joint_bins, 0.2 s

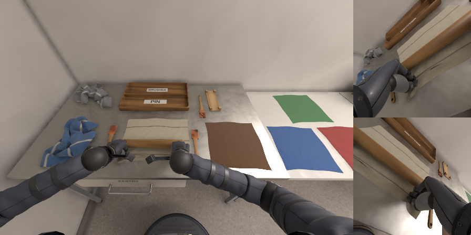R joints 27 17 -67 116 -3 -97 68, 411 2 875, 0 0 -100, 100 0 0, 0, tips 13 45 123, 21 49 125, 3 44 124, -12 47 121, -28 49 110. L joints 11 58 -43 128 16 -68 61, 419 242 875, 0 0 -100, -100 0 0, 0, tips 14 -40 125, 22 -46 124, 3 -49 126, -13 -47 122, -28 -49 109. Torso joints 769. Base. Head 0 49. Camera 127 0 1478, 66 0 -75, 0 -100 0

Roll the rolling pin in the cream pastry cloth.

128 128 128 128 128 127 128 0 128 128 128 128 128 128 128 128 128 128 128 128 128 128 128 128 128 128 129 129 127 128 0 128 128 128 128 128 128 128 128 128 128 128 128 128 128 128 128 128 128 128 128 128
